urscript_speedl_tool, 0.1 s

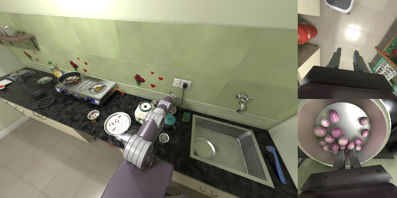R 216 847 705, 3 94 33, -100 0 7, 18. L -498 662 -125, -7 100 2, -26 0 -97, 39. Base. Head -69 46. Camera 867, 0 72 70, 100 0 0

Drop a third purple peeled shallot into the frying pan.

speedl(in_tool([-0.047, 0.004, -0.136, -0.02, 0.03, -0.04]), a=5) # right
rq_move(211) # right
speedl(in_tool([0.000, 0.000, 0.000, 0.00, 0.00, 0.00]), a=5) # left
rq_move(149) # left
set_base([0.000, 0.000, 0.00])
set_head([0.00, 0.00])
